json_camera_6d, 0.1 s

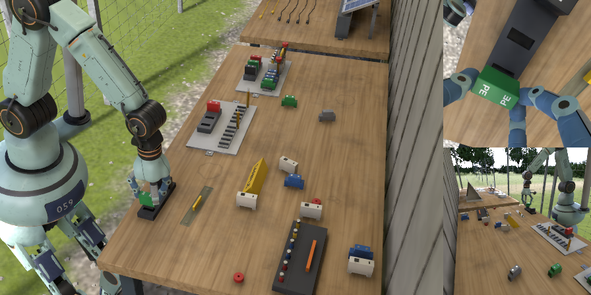R -176 135 1268, 0 80 60, 94 20 -27, 26, tips 0 -51 146, 5 4 145, -5 4 146. Base. Camera 935, 0 -80 -60
{"arm": {"position": [-0.176, 0.135, 1.268], "rotation": [0.339, -0.566, 0.751, 0.941, 0.202, -0.272], "gripper": 0.026, "thumb": [0.000, -0.051, 0.146], "index": [0.005, 0.004, 0.145], "middle": [-0.005, 0.004, 0.146]}, "base": [0.000, 0.000, 0.000]}

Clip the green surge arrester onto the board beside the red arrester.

{"arm": {"position": [-0.175, 0.132, 1.266], "rotation": [0.339, -0.566, 0.751, 0.941, 0.203, -0.272], "gripper": 0.031, "thumb": [0.000, -0.026, 0.142], "index": [-0.019, -0.011, 0.126], "middle": [0.019, -0.011, 0.125]}, "base": [0.000, 0.000, 0.000]}
